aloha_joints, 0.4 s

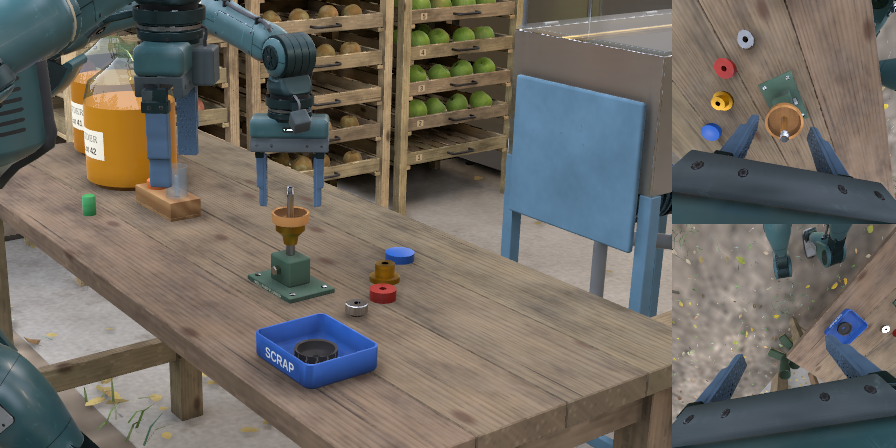R joints 114 51 -86 119 -66 102 -108, 353 -184 327, 0 0 -100, 0 100 0, 110. L joints 103 66 -111 114 91 -79 140, 408 304 140, 1 0 -100, -100 -6 -1, 68. Torso joints 323. Base. Camera 606 -1254 622, -8 95 -32, 100 9 1
[1.798, 1.159, -1.942, 1.991, 1.584, -1.378, 2.450, 0.62, 1.985, 0.884, -1.493, 2.079, -1.144, 1.776, -1.889, 1.00, 0.323, 0.000, 0.000, 0.000]

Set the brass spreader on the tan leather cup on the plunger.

[1.897, 1.126, -1.906, 1.904, 1.687, -1.481, 2.385, 0.57, 1.985, 0.882, -1.493, 2.077, -1.143, 1.777, -1.889, 1.00, 0.322, 0.000, 0.000, 0.000]
